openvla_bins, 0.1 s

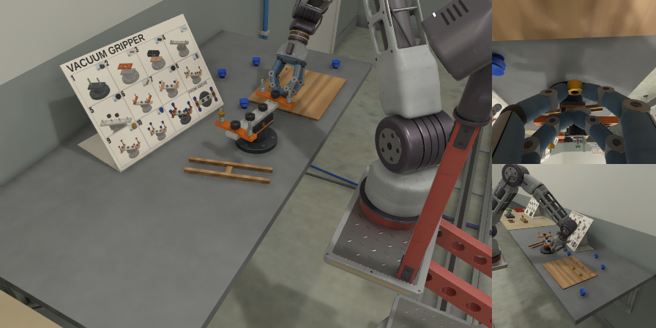R 106 -217 1272, -30 95 7, 88 31 -36, 12, tips 19 -13 146, 18 16 146, -18 4 147, -18 -7 146. Base. Camera 750, 0 -76 -65

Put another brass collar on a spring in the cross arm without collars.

122 117 116 128 128 128 0 128 128 128 128 128 128 128 128 128 128 128 128 128 128 128
